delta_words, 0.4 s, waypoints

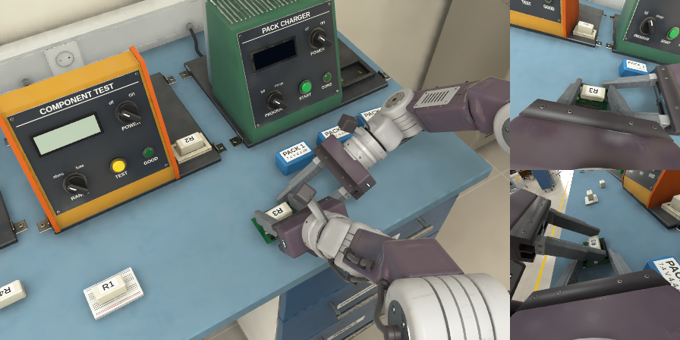R 73 775 521, -74 52 -44, -51 0 86, 59. L 42 759 511, -41 61 68, 86 0 51, 59. Camera 793, 0 78 62, 100 0 0

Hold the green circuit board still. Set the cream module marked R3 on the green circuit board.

R right 0 close 10 L up 15 near 2 tipaway 1 open 1
